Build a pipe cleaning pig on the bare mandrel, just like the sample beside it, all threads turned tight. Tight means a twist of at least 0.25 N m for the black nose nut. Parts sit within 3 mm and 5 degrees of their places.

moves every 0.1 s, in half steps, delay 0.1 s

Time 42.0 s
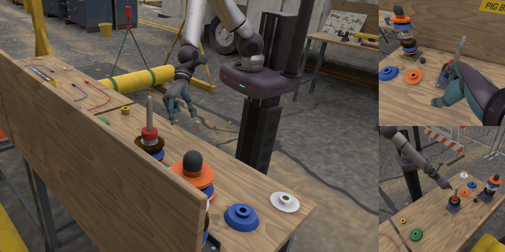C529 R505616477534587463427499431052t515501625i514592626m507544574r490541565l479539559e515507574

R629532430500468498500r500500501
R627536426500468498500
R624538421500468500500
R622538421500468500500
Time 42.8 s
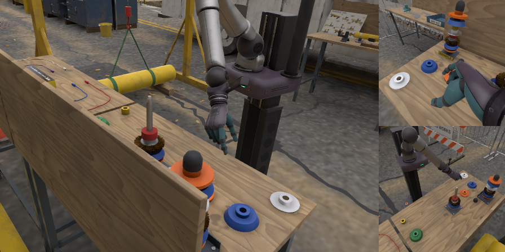C529 R548628452545587479457500410051t515501625i514592626m507544574r490540566l479539559e517516538

R624538423498470500500
R624540423498470500500
R624542423500470500500
R620548423500470500500
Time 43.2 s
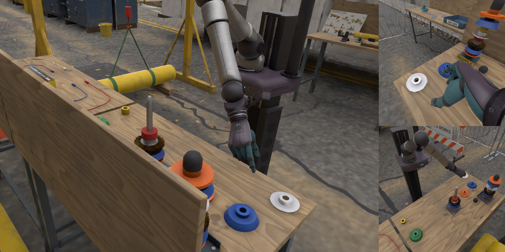C529 R567635440548586486472500404051t515501625i514592626m507544574r490540566l479539559e523524523

R607560431500472500500
R591572442500476500500
R564570461
R537558478498492500500
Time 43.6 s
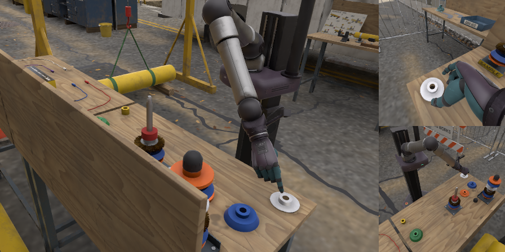C529 R584644429550587494487501401051t515501625i514592626m507544574r490540566l479539559e528537510

R518540493
R508522500
R502510502
hold
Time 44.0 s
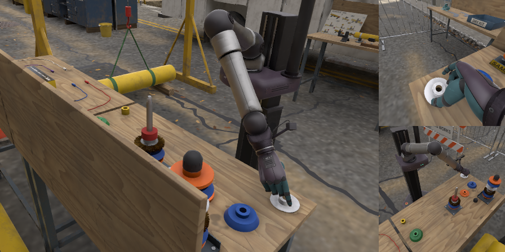C529 R587651427550586495489500401051t515501625i514592626m507544574r490540566l479539559e528542507

R500500502
hold
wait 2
R502518504500498502500t500510500i500489500
R502534506t500511500
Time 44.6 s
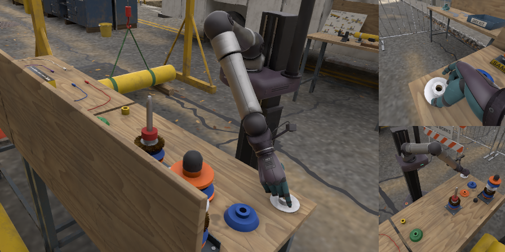C529 R587651427550586494489500401051t515502625i515592626m507544574r490540566l479539559e528543507

R502538506t500510500i500490500
R500526504t500509500i500489500
R500512502t500509500i500488500
Rt500509500i500489500
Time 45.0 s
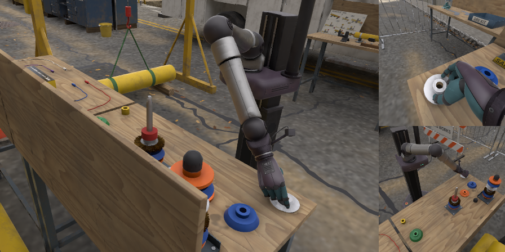C529 R587656427549587495490500400033t515514625i514579626m507544574r490540566l479539559e528546506

Rt500509500
Rt500506499i501490498m500500499r500500499l500500499
Rt501516496i503481494m500500497r500500497l500500497
Rt502526492i505472490
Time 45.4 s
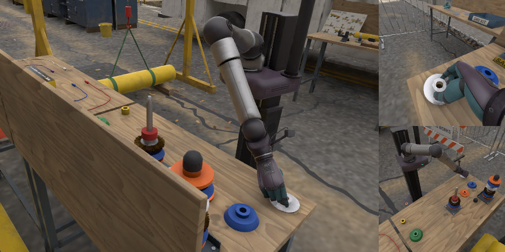C529 R587657427549587495490500400023t515519625i514571626m507544574r490540566l479539559e528547505

Rt500519495i503481494m500500497r500500497l501500497
R502496504t500521495i502480494m500500497r500500497l501501498
R498484504t500524494i502477492m500500497l501501498
R492466506500502500500t500516497i502485496m500500497r500500497l500500498
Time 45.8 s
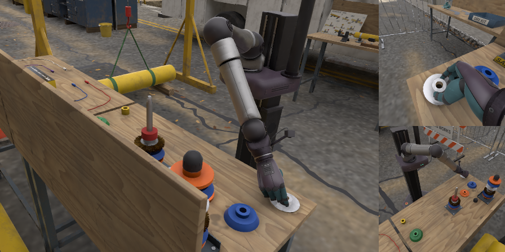C529 R587657427549587495490500400022t516519624i515569625m507544570r490540562l479540556e528547505

R473440511500508500500t500511498i502490498m500500497l500500498
R453416520500512500500m500500497r500501497l500500498
R427404529500520500500t501512498i502488497m500500497l500501498
R406400536500524500500t501515497i502485496m500500497r500501498
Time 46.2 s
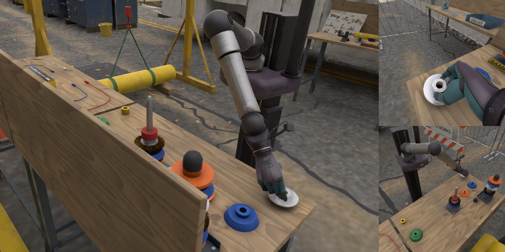C529 R584650428549587494487500401023t515519624i515569625m507544566r490540559l479540553e528540508

R394402539500526500500t501518496i502482495m500501498l500501499
R388404543500528500500t502521495i503480494r499501499l500501499
R388404543500528500500t502524494i504477492
R386406543500528500500t502527493i504474491r500501499
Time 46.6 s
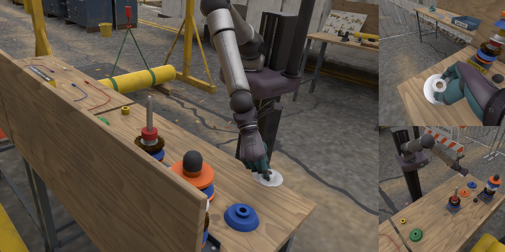C529 R568635433548587487474500403023t515519624i515569625m507545563r490541557l478541551e524525521

R386406543500528500500r500501499
R384408543500528500500i503475491
R386408545500528500500
R384408545500530500500
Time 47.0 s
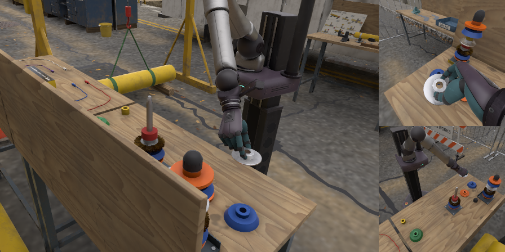C529 R550621439545587480459500409023t515519624i515568625m507545563r490543556l478542551e523513536

R384410545500530500500
R384410545500530500500
R382410543500530500500
R382410543500530500500
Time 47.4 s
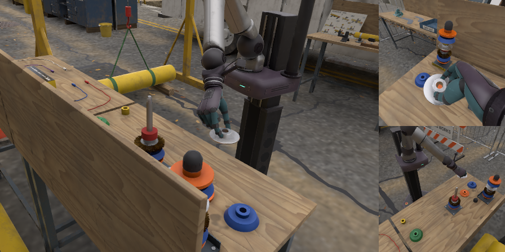C529 R532607445541587473445500416022t515519624i515568625m507545563r490543556l478542551e525504550

R382410543500530500500
R382412545500530500500
R382414545500530500500e524476555
R380418545498530500500e522480545
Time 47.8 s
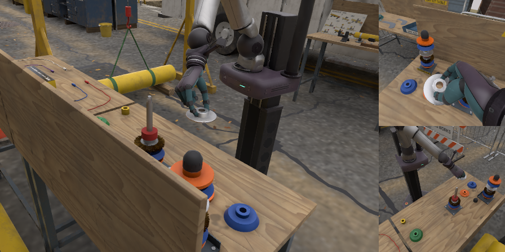C529 R513593451536587466432500426022t515519624i515568625m507545563r490543556l478542551e529498561

R376426547500532500500e521484533
R372436546500534500500e519488521
R376458545500536500500e512494505
R384484541500536502500
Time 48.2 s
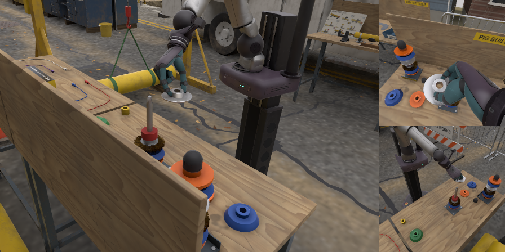C529 R491580458529587460419500441022t515519624i515568625m507545563r490543556l478542551e533495567

R411506530500530502500
R437520521500522502500
R463520512500514500500
R482514509
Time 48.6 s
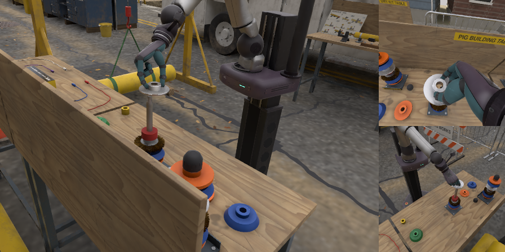C529 R478581462523587456412500453022t515519624i515568625m507545563r490543556l478542551e533495565

hold
hold
hold
hold
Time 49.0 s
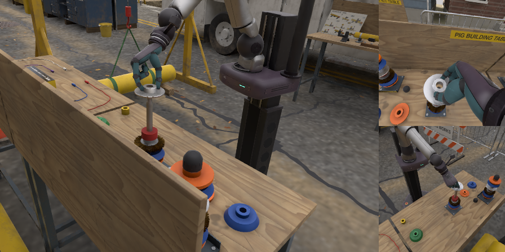C529 R475583463522587455410500456022t515519624i515568625m507545563r490543556l478542551e532496564

R500514502
R498532500
R498550500
R498560500
R500576502
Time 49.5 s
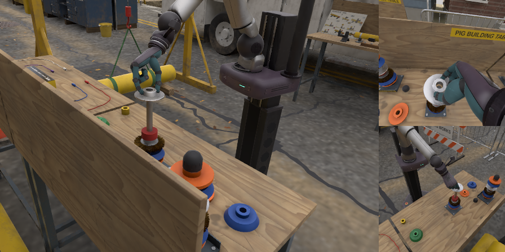C529 R475587463522587456410500456022t515519624i515568625m507545563r490543556l478542551e530497563

R502596502
R500614502
R500624502
R500608502
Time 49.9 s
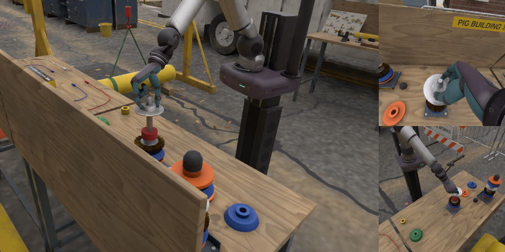C529 R475603462522587456410500456023t515519624i515568625m507545563r490543556l478542551e522504557

R502582502498502502500
R502550504
hold
hold
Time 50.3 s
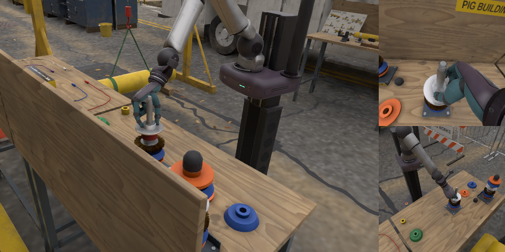C529 R474616463521587455410500457023t515519624i515568625m507545563r490543556l478542551e517509553

hold
hold
hold
hold
R500498504t500514497i502487497
